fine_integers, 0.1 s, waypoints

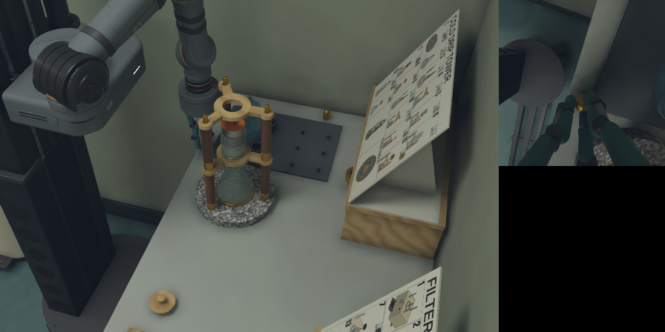R 277 184 790, 1 0 -100, 48 88 0, 19. Camera 726 -842 1852, -21 67 -72, 95 30 0
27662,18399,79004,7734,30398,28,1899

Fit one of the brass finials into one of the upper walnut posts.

27639,18369,87524,7729,30396,26,1325
